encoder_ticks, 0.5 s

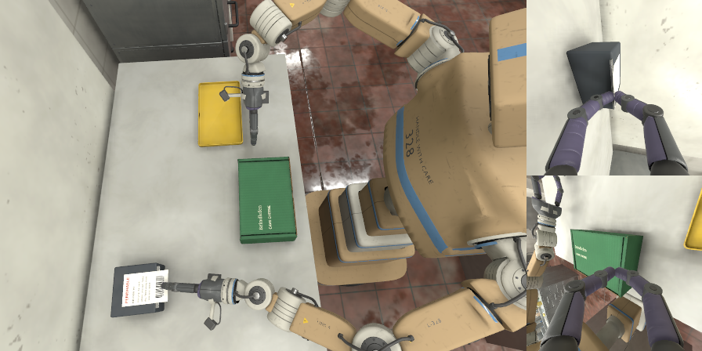R joints 111 33 -106 76 -52 41 -120, 503 -140 149, 5 64 -77, 2 -77 -64, 0, tips 0 -6 145, 0 8 146. L joints 71 26 -92 59 14 -24 -95, 742 227 81, 97 -15 -17, 17 1 98, 0, tips 0 7 146, 0 -7 147. Torso joints 467. Base. Camera 510 262 867, -3 -38 -93, -100 7 1
3315,2420,843,2912,1458,2509,683,0,0,-6,145,0,8,146,2852,2346,1003,2721,2202,1775,964,0,0,7,146,0,-7,147,467,0,0,2048

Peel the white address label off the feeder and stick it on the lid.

3315,2420,843,2912,1459,2509,684,0,0,-3,145,0,4,145,2886,2400,1023,2838,2158,1713,962,1,0,-21,127,0,33,116,467,0,0,2048
